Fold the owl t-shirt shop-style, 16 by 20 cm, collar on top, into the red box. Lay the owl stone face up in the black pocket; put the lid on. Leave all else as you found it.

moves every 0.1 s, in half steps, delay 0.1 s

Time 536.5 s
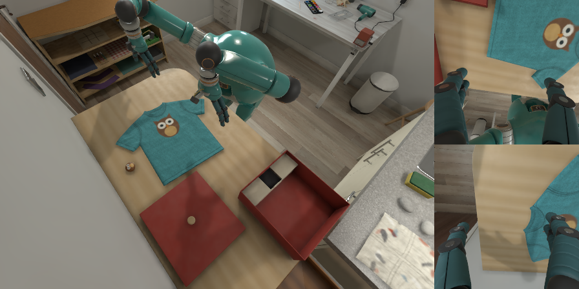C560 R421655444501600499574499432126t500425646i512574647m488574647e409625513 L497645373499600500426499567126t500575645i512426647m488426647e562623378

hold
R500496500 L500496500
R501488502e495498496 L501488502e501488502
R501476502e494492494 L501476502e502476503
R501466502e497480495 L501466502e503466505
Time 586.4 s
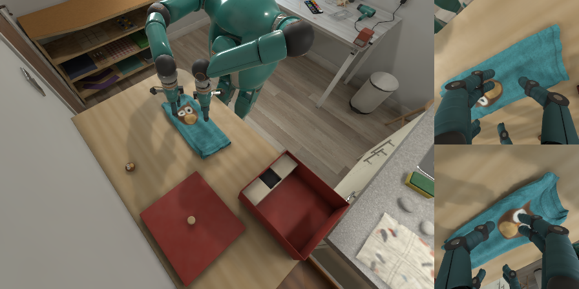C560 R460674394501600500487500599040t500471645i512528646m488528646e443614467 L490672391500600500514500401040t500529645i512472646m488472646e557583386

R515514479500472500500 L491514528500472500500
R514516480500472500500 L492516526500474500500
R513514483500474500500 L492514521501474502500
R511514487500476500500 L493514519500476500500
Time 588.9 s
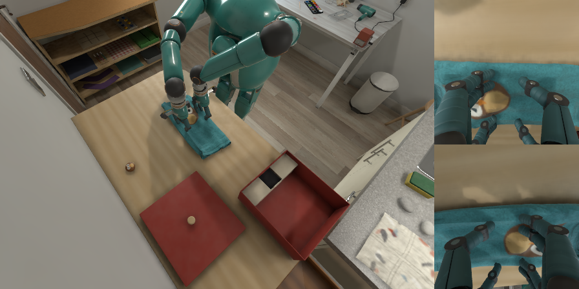C560 R465690385500600500442500581040t500471645i512528646m488528646e459624459 L486688402500600500558500419040t500529645i512472646m488472646e544586389

hold
hold
R500500500 L500500500
R500504500 L500502500
R500506500 L500506500
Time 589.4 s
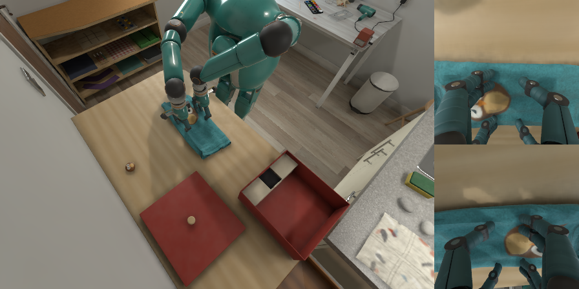C560 R466690385500600500442500581040t500471645i512528646m488528646e459624459 L486688402500600500558500419040t500529645i512472646m488472646e544586389

R500508500 L500508500
R500506500 L500508500
R500506500 L500506500
R500506500 L500506500
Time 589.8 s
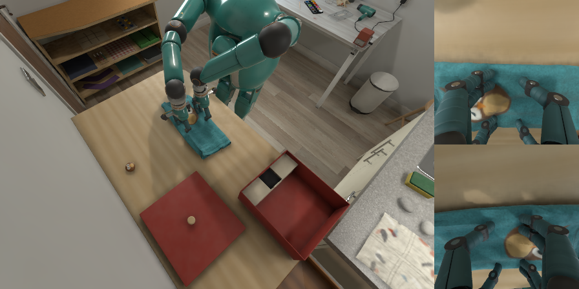C560 R466691385500600500442500581040t500471645i512528646m488528646e459625459 L486690402500600500558500419040t500529645i512472646m488472646e544586389

R500508500 L500508500
R500508500 L500508500
R500508500 L500508500
R500506500 L500508500
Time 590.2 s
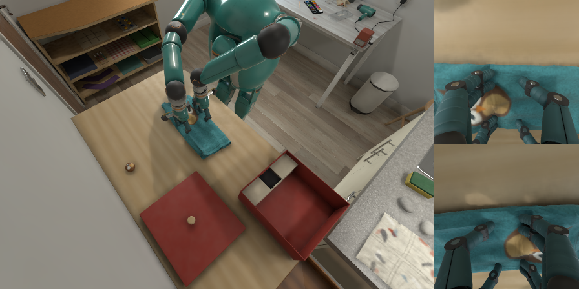C560 R466693385500600500442500581040t500471645i512528646m488528646e459626459 L486691402500600500558500419040t500529645i512473646m488472646e543587389

R500506500 L500508500
Rm500500501 Li500499501m500500501
R500508500 L502508499t500500501
Ri500500501 Li500498501m500499501
Rt500499501
L502506499
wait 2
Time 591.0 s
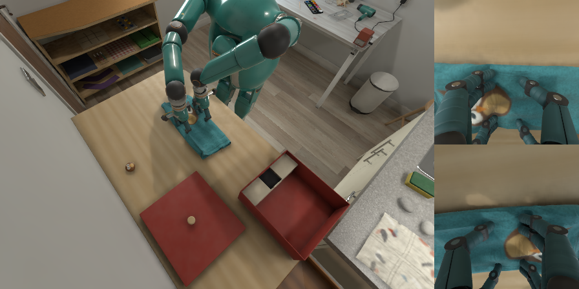C560 R466693385500600500442500581040t500471646i512528647m488528647e459626459 L486691402500600500558500419040t500529646i512473646m488473646e543587389

Rt500504500i500495500m500496500 Lt500495500i500503501m500503501
R500506500t500505500m500495500 Li500505500m500504500
Rt500505500i500494500 Lt500494500m500505500
Rt500505500i500495500m500495500 L502506499t500494500i500506500m500505500
R499504498t500505500i500495500m500495500 Lt500494500i500505500m500505500
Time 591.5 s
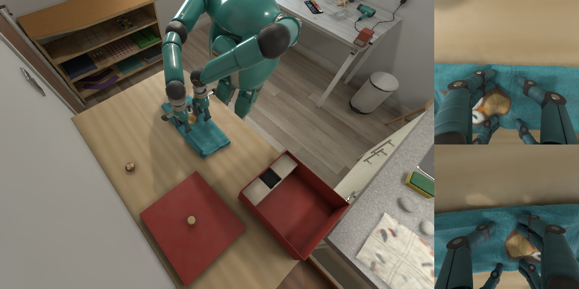C560 R466693385500600500442500581033t500474646i512524647m488524646e459626459 L486691403499600500558501419033t500525646i512476647m488475647e543587389

Rt500505500i500495500m500495500 L502504499t500494500i500505500m500505500
R500506500t500505500i500495500m500495500 Lt500494500i500505500m500505500
Rt500505500i500495500m500495500 L502506499t500494500i500505500m500505500
Rt500505500i500495500m500495500 Lt500494500i500505500m500505500
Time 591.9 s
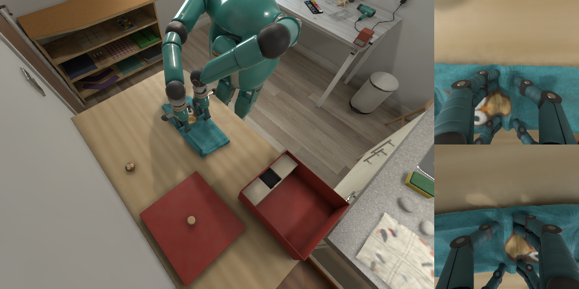C560 R466693385500600500442500581023t500479646i512519647m488520646e459626459 L486691402500600500558500419022t500519646i512481647m488480646e543587389

Rt500505500i500495500m500495500 Lt500494500i500505500m500504500
Rt500505500i500495500m500495500 Lt500494500i500505500m500504500
R500508500t500505500i500495500m500495500 L500508500t500494499i500505500m500505500
Rt500505500i500494500m500495500 Lt500493499i500506500m500505500
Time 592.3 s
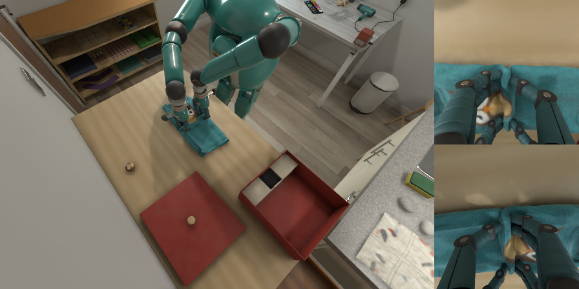C560 R466693385500600500442500581013t500484646i512514647m488515647e459626459 L486691402500600500558500419012t500514646i512485647m488484647e543587389

Rt500505500i500494500m500495500 Lt500499499i500506499m500505500
Rt500506500i500494500m500495500 L502508499i500507500m500506500
Rt500501499i500493499m500494499 Li500506500m500506500
Rt500500499i500497499m500493499 Li500506500m500506500
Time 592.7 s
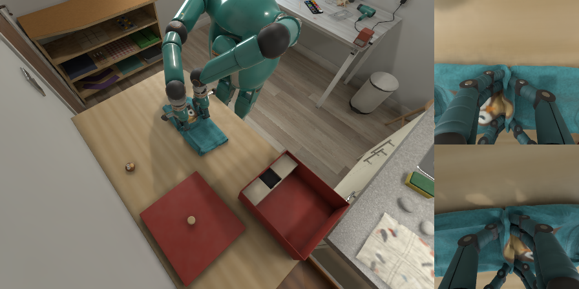C560 R466693385500600500442500581006t500488646i512511648m488511647e459626459 L486691403499600500558501418005t500512645i512490647m488489647e543587389

Rm500493499 Li500507499m500506499
Lt500499500i500507499m500507499
R501506497t500506498i500494498m500495498 Lt500499500i500502499m500504499
Rt500516493i500486494m500488494 L504506495t500489496i500509496m500509497
Rt500524487i500479490m500481490 Lt500479490i500516491m500516492
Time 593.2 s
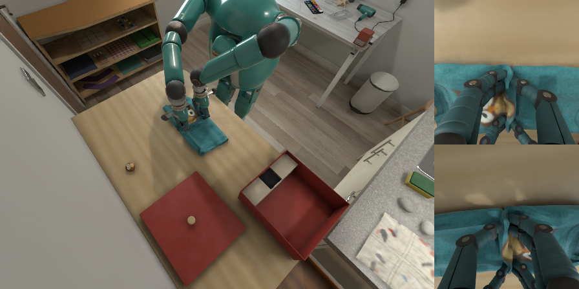C560 R465693385500600500442500581006t500486646i512509647m488508647e459626459 L485691403499600500558501418004t500514646i512494648m488492647e543587389

Rt500526486i500478489m500479489 Lt500473485i500522488m500522488
R500506500 L502508499
Lm500521489
R500508500
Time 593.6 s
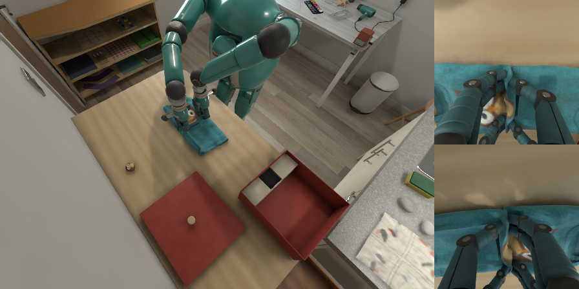C560 R466693385500600500442500581003t500488645i512508647m488508647e459626459 L486691402499600500558500419001t500512645i512494647m488493647e543587389

hold
hold
L502508499
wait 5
R500498500 L502498499
R500490500 L502490499
R500482500 L502482499
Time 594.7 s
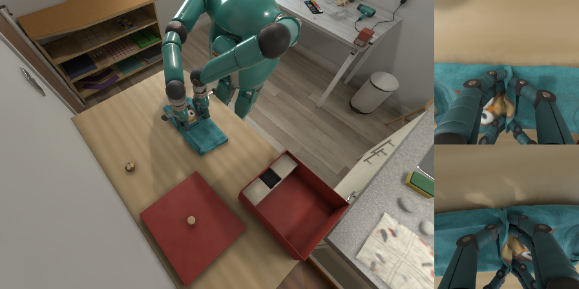C560 R466693385500600500442500581003t500488645i512508647m488508647e459626459 L486691402500600500558500419001t500512645i512494647m488493647e543587389

R500476500 L500476500
R500474500 L500474500
R500476500 L500476500
R500476500 L500476500
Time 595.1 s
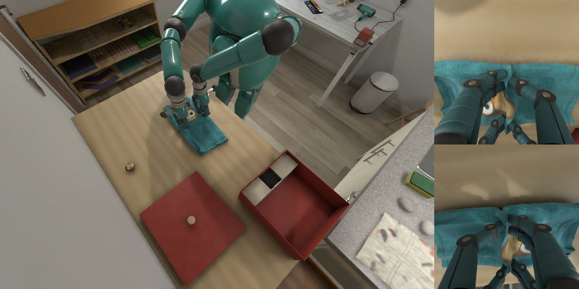C560 R465687385500600500442500581003t500488645i512508647m488508647e458623459 L486685402500600500558500418001t500512645i512494647m488493647e545585389

R501476502 L500476500
R501476502 L500474500
R500474500500502500500 L500474500
R500474500 L500474500499500498500
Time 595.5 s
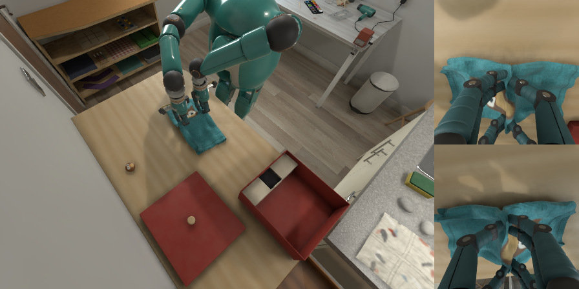C560 R466682385500600500442500581003t500488645i512508647m488508647e458620460 L486680402500600500558500419001t500512645i512494647m488493647e547582390

R500472500 L500472500
R500472500 L500472500
R500472500 L500472500
R501472502 L500472500
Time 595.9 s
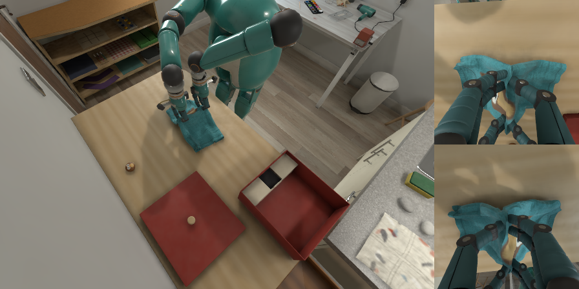C560 R465675385500600500442500582003t500488645i512508647m488508647e458616460 L486673402500600500558500419001t500512645i512494647m488493647e549579391

R501472502 L500472500
R500472500 L500470500
R500470500 L499470498
R502470499 L500470500
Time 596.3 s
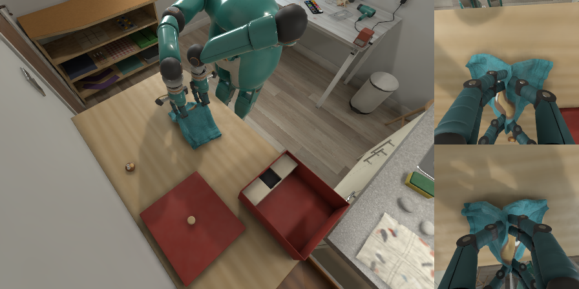C560 R465668385500600500443500582003t500488645i512508647m488508647e458613460 L486666402500600500558500418001t500512645i512494647m488493647e552576392

R500470500 L500470500
R501470502 L500470500
R501470502 L500470500
R500470500 L500470500
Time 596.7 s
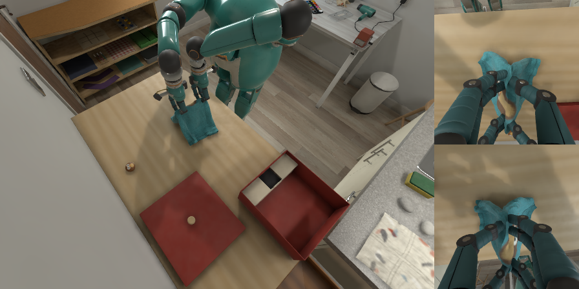C560 R466661385500600500442500582003t500488645i512508647m488508647e460609460 L486660402500600500558500418001t500512645i512494647m488493647e554574393

R500470500 L500470500
R501470502 L500470500
R503470501 L500470500
R500470500 L500470500
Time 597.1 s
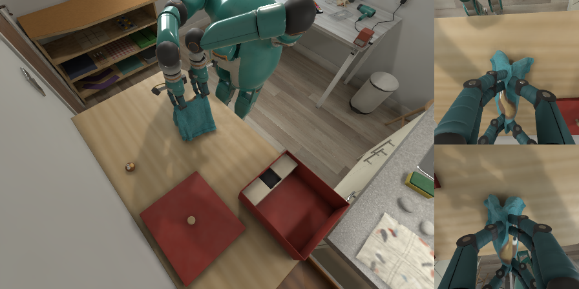C560 R466656385500600500442500582003t500488645i512508647m488508647e462606460 L486654402500600500558500418001t500512645i512494647m488493647e556572394

R500472500 L500472500
R500472500 L500472500
R501472502 L500472500
R501472502 L500472500
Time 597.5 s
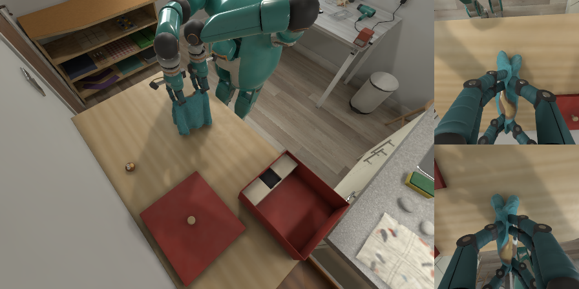C560 R466648385500600500442500582003t500488645i512508647m488508647e465603459 L486646403500600500558500418001t500512645i512494647m488493647e557570395

R501474502 L501474502
R501484502 L501484502
hold
hold
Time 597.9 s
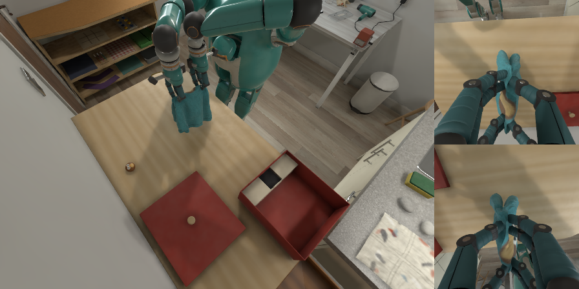C560 R466644386500600500442500582003t500488645i512508647m488508647e469600459 L487642403500600500558500418001t500512645i512494647m488493647e558568396

hold
hold
L500500500
R500496500500502500500 L500496500500502500500
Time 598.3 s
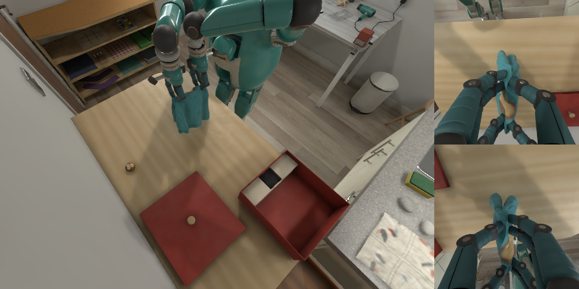C560 R466644386500600500442500582003t500488645i512508647m488508647e469601459 L486642403500600500558500418001t500512645i512494647m488493647e558568396

R498484501500506500500 L499484498500506500500
R499472503500510500500 L501472497501510502500
R500468507500514500500 L505468497501516502500
R499472510500518500500 L509472495500520500500
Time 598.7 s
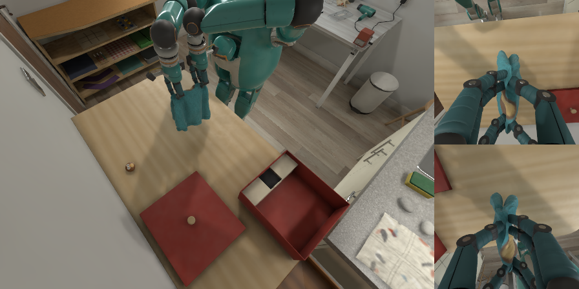C560 R466640386500600500447500585003t500488645i512508647m488508647e472599459 L487638402500600500553500415001t500512645i512494647m488493647e559568396

R496476512500522500500 L509474492499522498500
R496476512500526500500 L509474492502524499500
R498474513500530500500 L509474492502528499500e510496501
R502476515500530500500 L513478490500530500500
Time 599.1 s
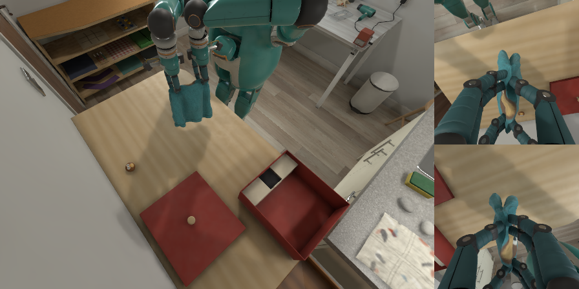C560 R465634389500600500463500593003t500488645i512508647m488508647e469596460 L489632401500600501537501407001t500512645i512494647m488493647e562568396

R499478517500530500500 L510478489500532500500
R499478517500532500500 L508478490500532500500
R501480518500532500500 L507480489500530500500
R503482517500530500500 L509482488500530500500
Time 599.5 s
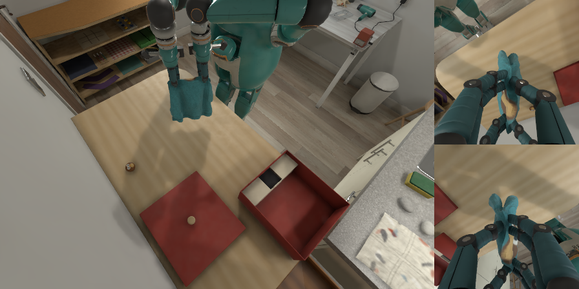C560 R465629392500600500485500599003t500488645i512508647m488508647e463592463 L491627399500600500514500401001t500512645i512495647m488494647e564568395

R503482517499530498500 L508482490500530500500
R503484517499528498500 L506484491500528500500
R502486515500526500500 L504484491500524500500
R504486514500524500500 L504486491499524498500
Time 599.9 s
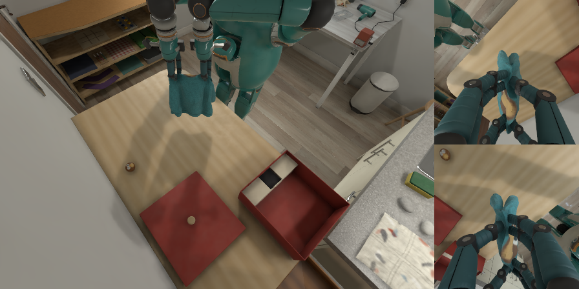C560 R466625396500600500507500600002t500488645i512508647m488508647e457589467 L492624397500600500493500400000t500512645i512495647m488494647e566569394

R506486513500524500500 L504486491500524500500
R506486513500522500500 L505488492500522500500
R507488512500522500500 L503488493500522500500
R507488512500522500500 L503488493500522500500
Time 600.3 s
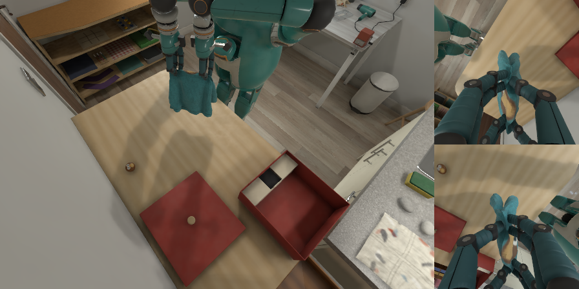C560 R467622399500600500524500597002t500488645i512507647m488508647e455587469 L493621395500600500475500403000t500512645i512495647m488494647e567569393

R506488513500522500500 L503488493500522500500
R508488514500522500500 L501488495500520500500
R508490514500522500500e497480514 L501490495500520500500
R507490512500520500500 L501492495500522500500
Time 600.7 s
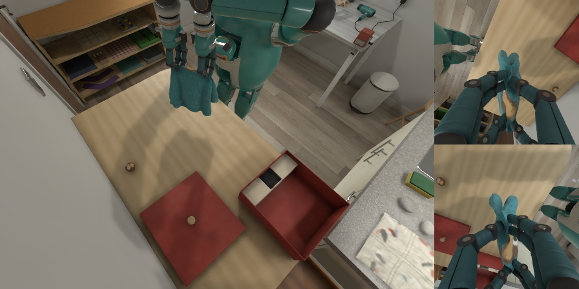C560 R469620401500600500538500593002t500488645i512507647m488508647e453585471 L494618393500600500462500408000t500512645i512495647m488494646e567570393

R509490511500520500500 L501490495500520500500
R509494511500520500500 L501492495500518500500
R508492509500520500500 L501492495500520500500
R508492509500518500500 L501492495500520500500
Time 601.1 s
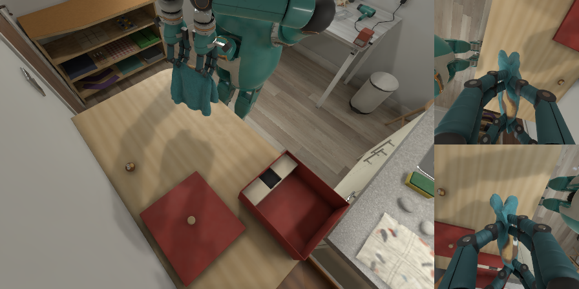C560 R470618404500600500552500586002t500488645i512507647m488508647e453582473 L494616392500600500448500414000t500512645i512495647m488494646e567570393

R509494511500518500500 L500494496500518500500
R509494511500518500500 L501494497500516500500
R508494509500518500500 L501494497499516498500
R508494509500516500500 L500494496500518500500
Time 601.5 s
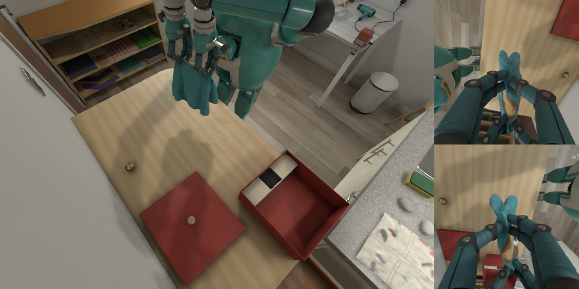C560 R473617406500600500564500577002t500488645i512507647m488508647e452580474 L494615391500600500436500423000t500512645i512496647m488494646e567571392

R508494509499516498500 L498496497500516500500e499496503
R510496508499516498500 L501496497500516500500
R509496506500514500500 L499496498500514500500
R509494506500512500500 L501494497500512500500
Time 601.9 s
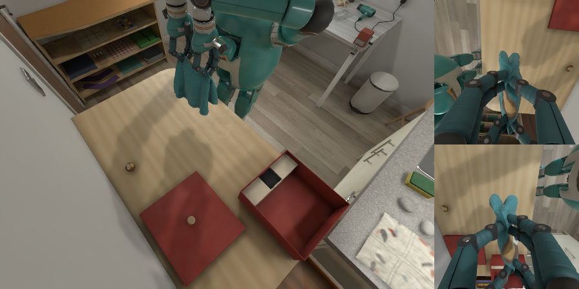C560 R474616408500600500573500568002t500488645i512507647m488507647e451579476 L494614391500600500427500432000t500512645i512496647m488495646e566571392

R505498504500508500500 L502498499500508500500
hold
hold
hold
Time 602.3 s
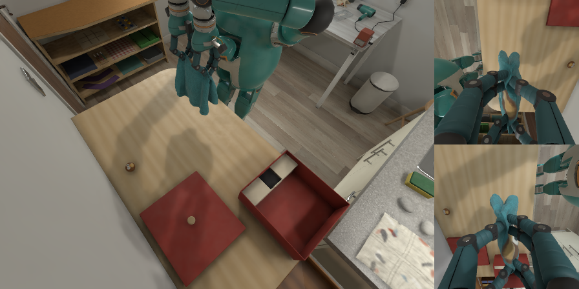C560 R475615409500600500576500565002t500488645i512507647m488507647e451578476 L494613390500600500424500435000t500512645i512496647m488495646e567571392

L500500500
hold
E505488
E513462
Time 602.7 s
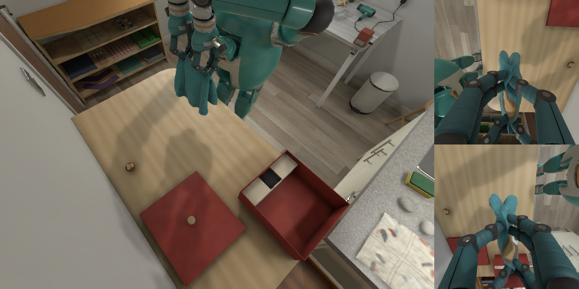C560 R475615409500600500576500565002t500488645i512507647m488507647e451578476 L494613390500600500424500435000t500512645i512496647m488495646e567571392

E525428
E534400
E538388
E535395
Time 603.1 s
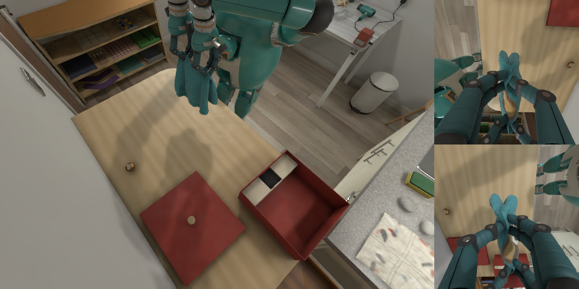C560 R475615409500600500576500565002t500488645i512507647m488507647e451578476 L494613390500600500424500435000t500512645i512496647m488495646e566571392

E527421
hold
hold
hold
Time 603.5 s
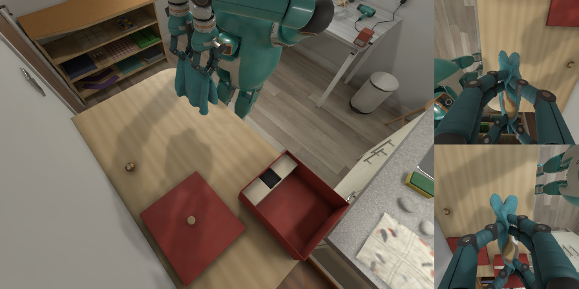C560 R475615409500600500576500565002t500488645i512507647m488507647e451578476 L494613390500600500424500435000t500512645i512496647m488495646e566571392

hold
hold
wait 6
B500502500
B500505500
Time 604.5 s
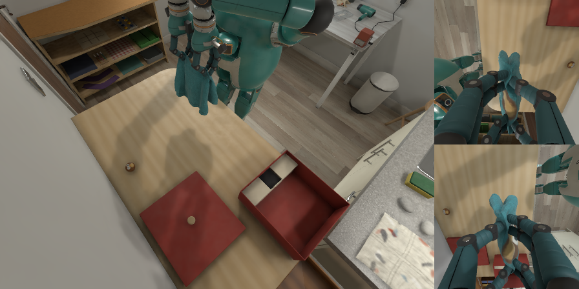C560 R475615409500600500576500565002t500488645i512507647m488507647e451578476 L494613390500600500424500435000t500512645i512496647m488495646e566571392

B500508500
B500510500
B499512500
B499514500
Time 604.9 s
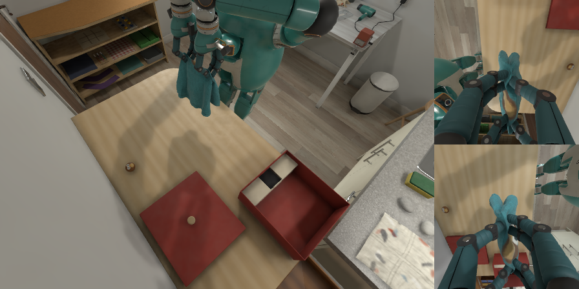C560 R478615406500600500576500565002t500488645i512507647m488507647e453578474 L497613388500600500424500435000t500512645i512496647m488495646e569571390

B500517500
B500519500
B499521500
B499523500
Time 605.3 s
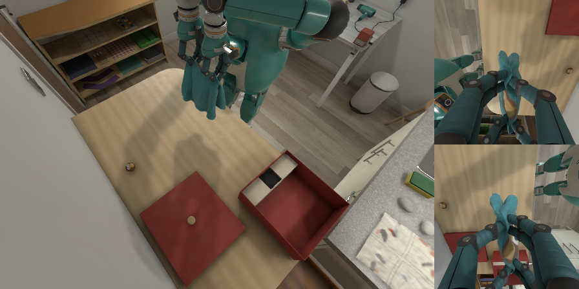C560 R484615401500600500576500565002t500488645i512507647m488507647e458578470 L503613383500600500424500435000t500512645i512496647m488495646e574571386

B500525500
B500526500
B499528500
B499530500
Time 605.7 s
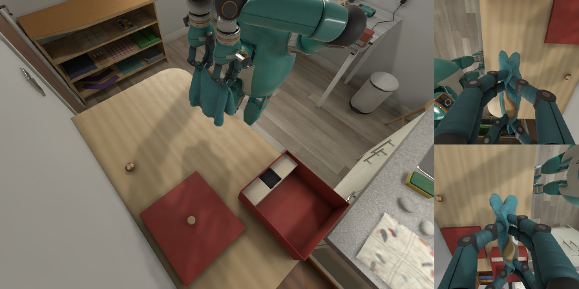C560 R492615394500600500576500565002t500488645i512507647m488507647e466578463 L511613376500600500424500435000t500512645i512496647m488495646e582571379

B499532500
B499533500
B499535500
B499536500
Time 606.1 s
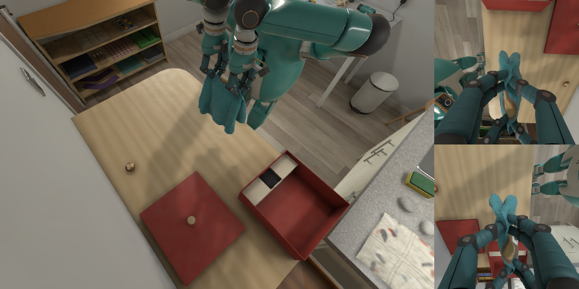C560 R503615385500600500576500565002t500488645i512507647m488507647e477578454 L522613366500600500424500435000t500512645i512496647m488495646e593571370

B499536500
B499537500
B499538500
B499539500
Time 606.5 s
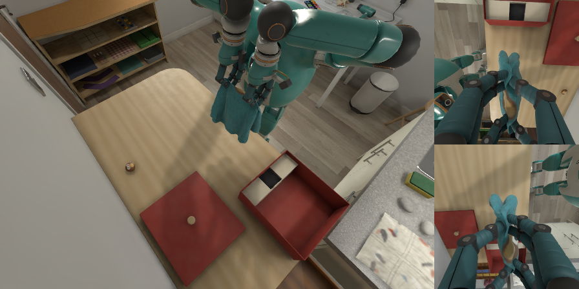C560 R515615374500600500576500565002t500488645i512507647m488507647e489578443 L534613356500600500424500435000t500512645i512496647m488495646e605571359

B499540500
B499540500
B499540500
B499540500
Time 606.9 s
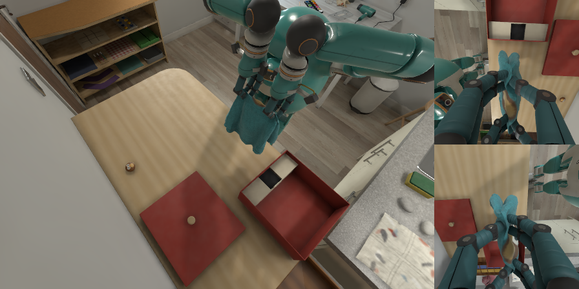C560 R528615363500600500576500565002t500488645i512507647m488507647e502578432 L547613344500600500424500435000t500512645i512496647m488495646e618571348

B499540500
B499540500
B499540500
B499539500
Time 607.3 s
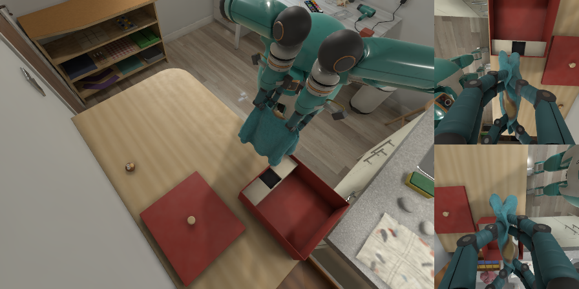C560 R541615351500600500576500565002t500488645i512507647m488507647e515578420 L560613333500600500424500435000t500512645i512496647m488495646e631571336

B499538500
B499537500
B499537500
B499536500
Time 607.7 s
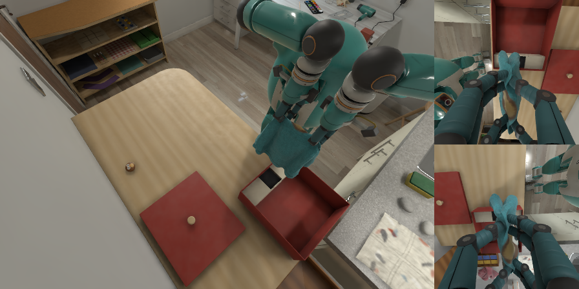C560 R554615340500600500576500565002t500488645i512507647m488507647e528578409 L573613322500600500424500435000t500512645i512496647m488495646e644571325

B499534500
B499533501
B499532501
B499530500
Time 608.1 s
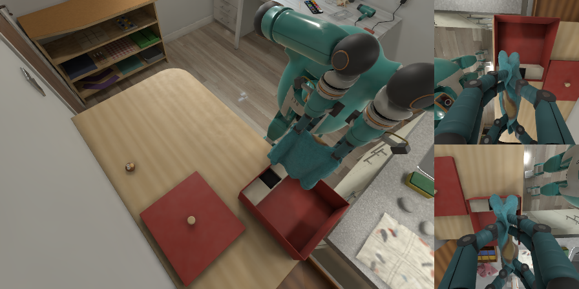C560 R565615330500600500576500565002t500488645i512507647m488507647e539578399 L584613312500600500424500435000t500512645i512496647m488495646e655571315

B499528499
B500526500
B500525500
B499523500
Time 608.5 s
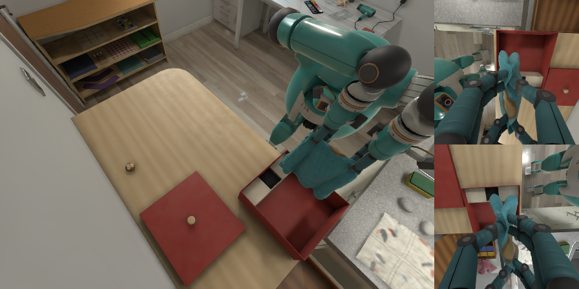C560 R574615323500600500576500565002t500488645i512507647m488507647e549578391 L593613305500600500424500435000t500512645i512496647m488495646e665571307

B499521500
B500519500
B500516500
B499514500
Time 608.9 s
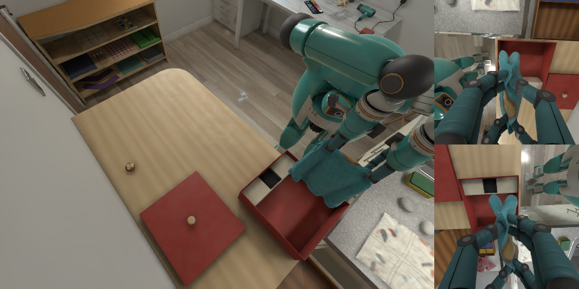C560 R581615317500600500576500565002t500488645i512507647m488507647e556578385 L600613299500600500424500435000t500512645i512496647m488495646e672571301

B499512500
B500510500
B500507500
B500505500
